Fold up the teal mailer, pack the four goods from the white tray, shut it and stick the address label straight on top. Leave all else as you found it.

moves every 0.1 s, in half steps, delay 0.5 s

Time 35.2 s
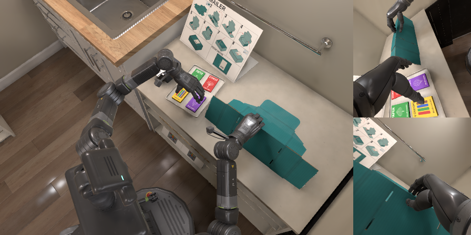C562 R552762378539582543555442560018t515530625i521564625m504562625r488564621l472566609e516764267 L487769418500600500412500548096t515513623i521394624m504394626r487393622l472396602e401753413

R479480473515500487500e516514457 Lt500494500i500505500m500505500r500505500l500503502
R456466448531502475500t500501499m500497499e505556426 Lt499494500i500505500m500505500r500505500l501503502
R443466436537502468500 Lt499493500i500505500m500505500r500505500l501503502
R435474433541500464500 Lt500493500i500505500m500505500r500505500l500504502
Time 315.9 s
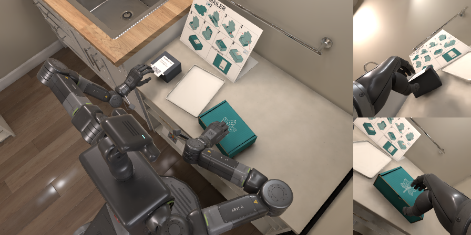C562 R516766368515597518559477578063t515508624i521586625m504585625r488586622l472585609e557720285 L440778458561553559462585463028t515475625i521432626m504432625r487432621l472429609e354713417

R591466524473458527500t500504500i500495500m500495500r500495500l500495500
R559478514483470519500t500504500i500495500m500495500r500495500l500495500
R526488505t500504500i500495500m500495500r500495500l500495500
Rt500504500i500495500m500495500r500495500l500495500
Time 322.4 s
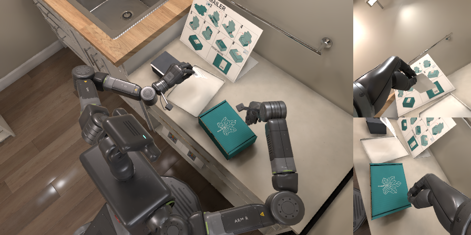C562 R549754375481596480510522597000t515541623i521551625m504550625r488551622l472553609e557713283 L495749433567553552458585467000t515459623i521448626m504446624r487450621l472450609e378740427

L554504414500506498500e595552478
L552502412500506498500e593548472
L548502408500506500500e593544466
L544500408500506500500e590540460
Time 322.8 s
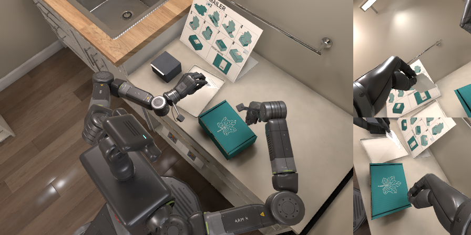C562 R549754375481596480510522597000t515541623i521551625m504550625r488551622l472553609e557713283 L506749420568554549457584469000t515459623i521448626m504446624r487450621l472450609e391750428

L538502406e586538456
L534502404500506500500e580536451
L530502401500506500500e578532447
L522504407500506500500e568528447
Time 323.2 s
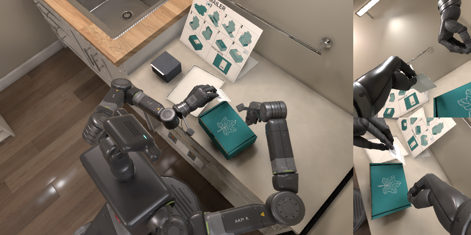C562 R549754375481596480510522597000t515541623i521551625m504550625r488551622l472553609e557713283 L518750402571553547456585471000t515459623i521448626m504446624r487450621l472450609e414762422

L513514435t501494498i499507497m500503499e540522462
L505528474e507516482
L502538498e486510495
L498538504e482510499
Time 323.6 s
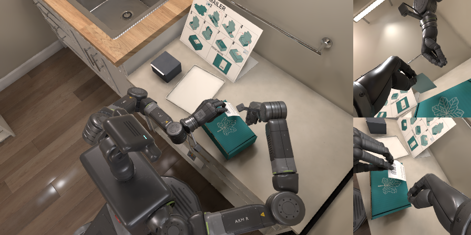C562 R549754375481596480510522597000t515541623i521551625m504550625r488551622l472553609e557713283 L525751386572553545455585472000t515459623i521448626m504446624r487450621l472450609e426768416

Re500494500 L494536498e482510497
L488534493
L486530491
L484532491
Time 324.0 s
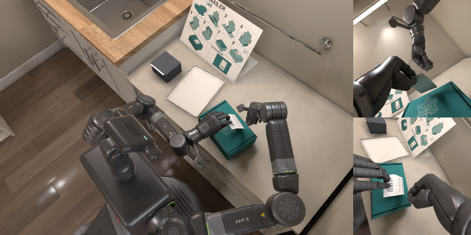C562 R549754375481596480510522597000t515541623i521551625m504550625r488551622l472553609e557713283 L527755375573553544455585473000t515459623i521449625m504446624r487450621l472450609e434773408

L484528491
L484528491
L486528491
L488526493e490506496
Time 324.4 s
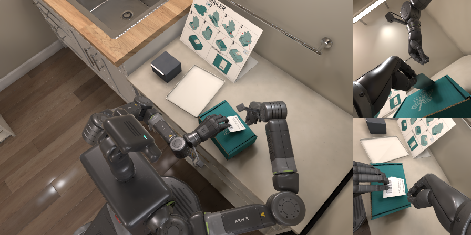C562 R549754375481596481510522597000t515541623i521551625m504550625r488551622l472553609e557712283 L526762375573553543455585473000t515459623i521449625m504446624r487450621l472450609e431775407

L492516494
hold
L498498500t501493498m501503498
hold
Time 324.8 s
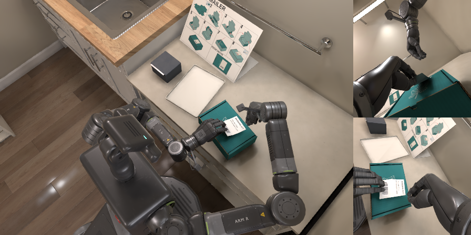C562 R549754375481596480510522597000t515541623i521551625m504550625r488551622l472553609e557712283 L524768373573553543455585473000t515459623i521449625m504446624r487450621l472450609e427777406

hold
hold
hold
Ri500498499 L498498500
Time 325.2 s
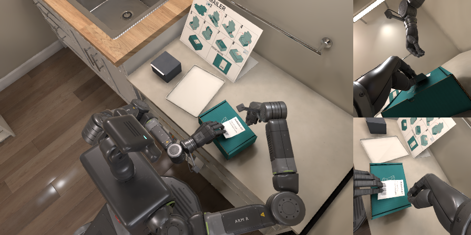C562 R549754375481596480510522597000t515541623i521551625m504550625r488551622l472553609e557712283 L522771372573553543455585473000t515459623i521449625m504446624r487450621l472450609e426778405

L496498500
hold
Ri500498500
hold
hold
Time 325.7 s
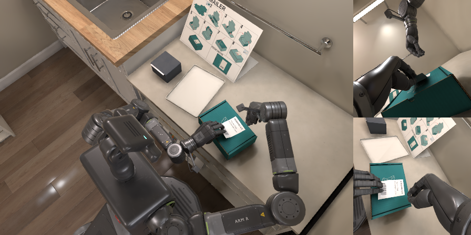C562 R549754375481596480510522597000t515541623i521551625m504550625r488551622l472553609e557712283 L522771372573553543454585473000t515459624i521449625m505446624r487450621l472450609e425778405

Ri500497499 L504486504
L510474508
L514466509
L514466507
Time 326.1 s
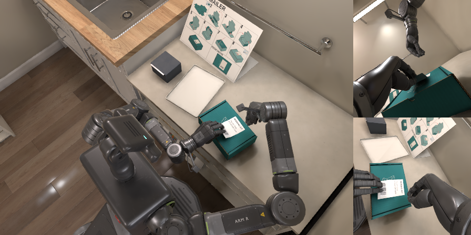C562 R549754375481596480510522597000t515541623i521552626m504550625r488551622l472553609e557712283 L522771373573553543454585473000t515459624i521449625m505446624r487450621l472450609e425778406

L514464509
L514464511e520482509
L514464511e520482511
L514464509e522484507
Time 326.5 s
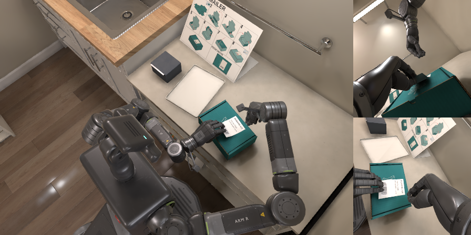C562 R549754375481596480510522597000t515541623i521551626m504550625r488551622l472553609e557712283 L524768374573553543455585473000t515459624i521449625m505446624r487450621l472450609e427777406

L510470504500496500500e524492497
L504474498500492500500
L500476494500488500500
L498478494500488500500
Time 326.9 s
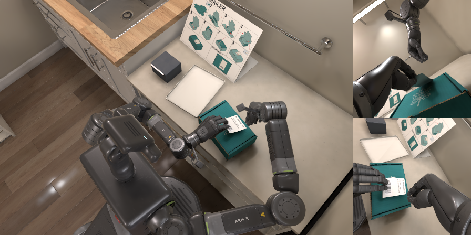C562 R549754375481596480510522597000t515541623i521551626m504550625r488551622l472553609e557712283 L526763375573553543454585473000t515459624i521449625m505446624r487450621l472450609e430775407

L498484494
hold
Rt501503500
hold
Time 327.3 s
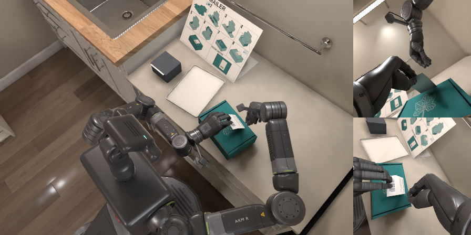C562 R549754375481596480510522597000t515541623i521551626m504550625r488551622l472553609e557712283 L529757376571553546455585471000t515459624i521449625m505446624r487450621l472450609e435774406

hold
L496516498
Ri499497499 L492534496
L488542493
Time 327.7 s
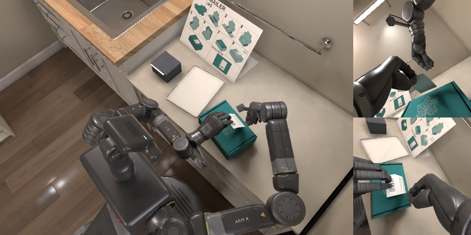C562 R549754375481596480510522597000t515541623i521551626m504550625r488551622l472553609e557712283 L529754375569553549456585469000t515459624i521449625m505446624r487450621l472450609e438774404

L486536491e482510497
L484532491t502493498m500504498e484508499
Ri500497499 L484530491
L484530491
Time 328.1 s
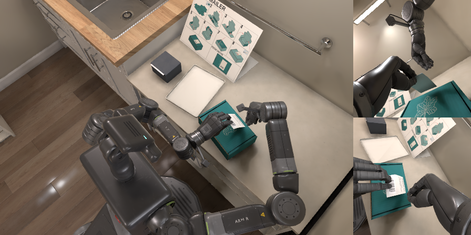C562 R549754375481596480510522597000t515541624i521551626m504550625r488551622l472553609e557712283 L528756375569553549456585469000t515459624i521449625m505446624r487450621l472450609e437774404

L486528491
L486526493
L488524493
L490516494
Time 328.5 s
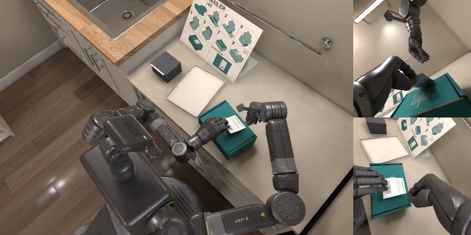C562 R549754375481596480510522597000t515541624i521551626m504550625r488551622l472553609e557712283 L526763374569553549457585469000t515459624i521449625m505447624r487450621l472450609e433777403

hold
L498500500
hold
Rt500502499
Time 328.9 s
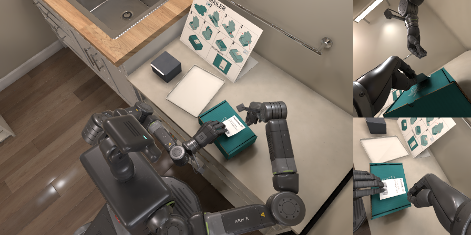C562 R549754375481596480510522597000t515541624i521551626m504550625r488551622l472553609e557712283 L523769372569553549457585469000t515459624i521449625m505447624r487450621l472450609e430779402

R484512511
R459538532
R440568545i500498499
R436584541
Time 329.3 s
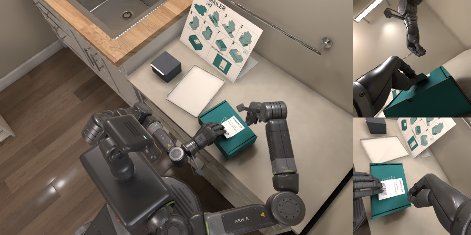C562 R549754375481596480510522597000t515541624i521551626m504550625r488551622l472553609e557712283 L523771372569553549456585469000t515459624i521449625m505447624r487450621l472450609e429780402

R451580526
R472562511e495524514
R490546502
R498538498
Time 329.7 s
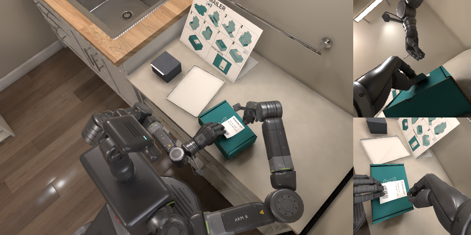C562 R545759378481596480510522597000t515541624i521551626m504550625r488551622l472553609e557713285 L523771372569553549456585469000t515459624i521449625m505447624r487450621l472450609e429780402

R498530498
hold
R498518496t501503499 Lm499502499
hold
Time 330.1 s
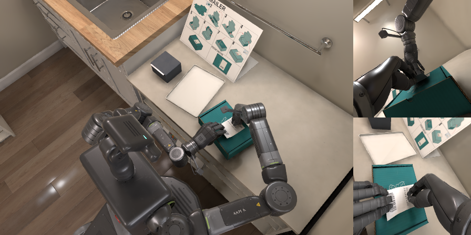C562 R537773383481596480510522597000t515541624i521551626m504550625r488551622l472553609e555720291 L523771372569553549456585469000t516459624i521449625m505447624r487450621l472450609e429780402

hold
L500496500t501496499i500503499m500501500
Lt500499500i500501500m501500500
L500494500t500501500i500499500m500499500r500499500l500499500
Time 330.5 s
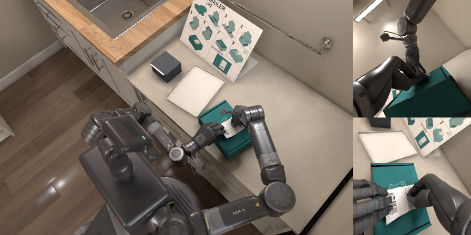C562 R537776384482597481511521597000t514540624i521549625m505547623r488548620l472553609e555722291 L523771372569553549457585469000t515460624i521449625m504447623r487450621l472450609e429780402

Rt501503499 Lt500502500i500498500m500498500r500498500l500498500
L500494500t500503500i500498500m500497500r500497500l500497500
Lt500503500i500497500m500497500r500496500l500496500
Rt500503499i500501501 L500494500t500510500i500489500m500491501r500489500l500489500
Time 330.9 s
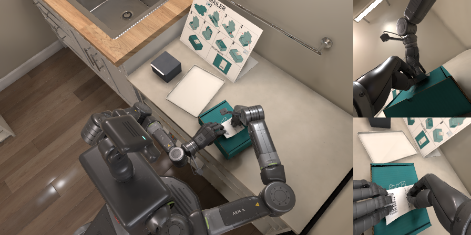C562 R537776384482597482511521597000t514539624i521549625m505547623r488547620l472553609e555722292 L523771372569553549456585469000t515460624i521448626m504447624r487450621l472450609e429780402

L498494500t500512500i500489500m500491501l500488500
L492496494t500512500m500493501r500490501l500488500
L484498489t500507499e500502500
L477498485t499504499
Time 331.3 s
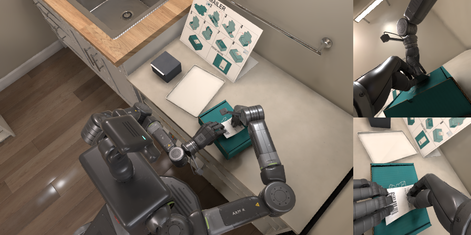C562 R537776384482597482511521597000t514539624i521548625m505547623r488547620l472553609e555722292 L523770372569553549456585469002t515463624i521446626m504445624r488448621l472448609e429780402

Ri501504501 L475496483t499502499m500499500
Rt501504498 L475496481500500500500t499500499
L473498481
L471496479t499498500
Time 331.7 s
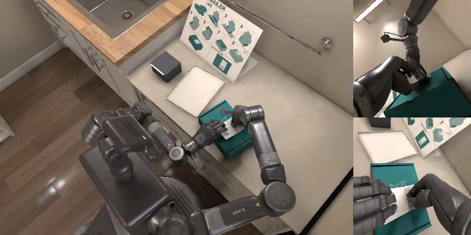C562 R537776384481596481510521597000t514538624i521547624m505546623r488547620l472553609e555722292 L522770372569553549457585469026t516476624i521435626m504435625r487435622l472433609e429780402

Rt500504499 L469494479
L473494481t500496501
Rt500503499 L477498485
L486498491
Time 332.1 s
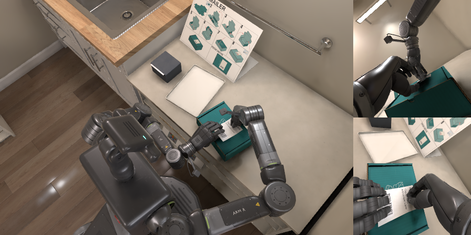C562 R536776384481596481510521597000t514537623i521546624m505546622r488546619l472553609e555722292 L518770370569553549457585469027t516477624i521435626m504434625r487434622l472432609e428781401

hold
Ri501505501
hold
hold
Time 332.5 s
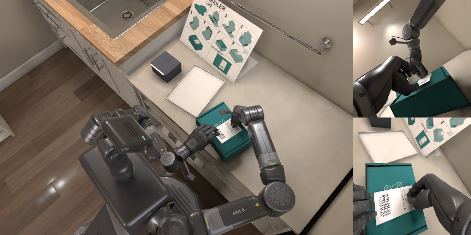C562 R536776384482597481511521597000t514538623i521547624m505546622r488547620l472553609e555722292 L513769366569553549457585469024t515473624i521435626m504434625r487434622l472432609e426783399

hold
hold
L502500500
L502502500
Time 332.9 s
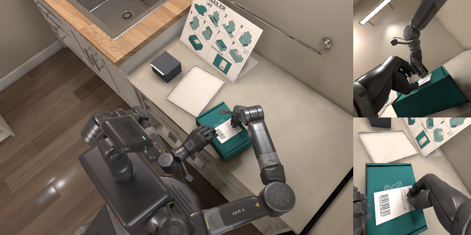C562 R536776384482597481511521597000t514538623i521547624m505546622r488547620l472553609e555722292 L512769365569553549457585469023t515472624i521435626m504434625r487434622l472432609e425783399

Le504496504
Ri500503502
hold
hold
R502506496 L488494543498500502500t500505500i500494500m500495501r500494500l500494500
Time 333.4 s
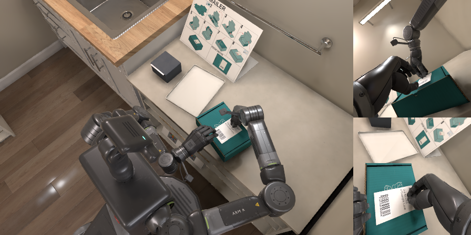C562 R536776384482597481511521597000t514538623i522548623m505546622r488546619l472553609e555722292 L512769365569553549457585469023t515472624i521435626m504434625r487434622l472432609e425783399

R502496496 L473490583498502504500t500511500i500489500m500489501r500489500l500489500e439462569
R502488496 L465488614498502504500t500515500i500485500m500485500r500488500l500486500e416440590
R498480496 L465488616496502504500t500517500i500483500m500483500r500486500l500484499e412430586
R481474487502502498500t500503500 L471486615496502504500t500518500i500483500m500483500r500484500l501486498e409422576
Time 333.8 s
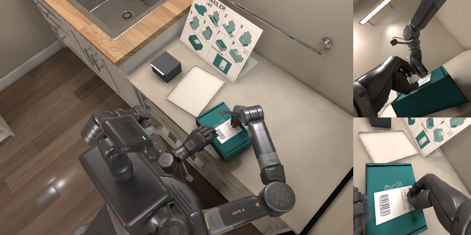C562 R536776384482597481511521597000t514538623i521547624m505546622r488547620l472553609e555722292 L512769365569553549457585469023t515472624i521435626m504434625r487434622l472432609e426783399

R463478474504502494500t501516494i499493497m500496499 L475486613t500518500i500483500m500483500r500481500l501487497e411418566
R451486466506504492500t503529485i498485492m500492496 L479486613498502504500t500517499i500486500m500483500r500481500l500488495e414414556
R451498468506504492500t504531482i498483491m501491495 L483486615498502504500t500513498i500491499m500487499l499490495e420416543
R467512479504502494500t503521489i499488494m501494496 L487488619496502504500t497511497i500493498r500492499e423418533
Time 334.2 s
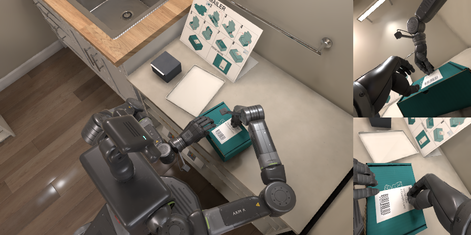C562 R537775383481596480511522597000t514539623i522550625m504548624r488549621l472553609e555721291 L509769378569555548455584469043t515482625i521424626m504424626r487424622l472421610e417777409

R486522491t502511495i501492497m500496498 L491490620496500504500t496509497l499495497e433422525
R498528496t500502498i501497499m498498499 L493488620498500504500
R500526498t499494501i500502501m499500500 L495486612498502504500t496504498
R500518498 L495490574t494500499
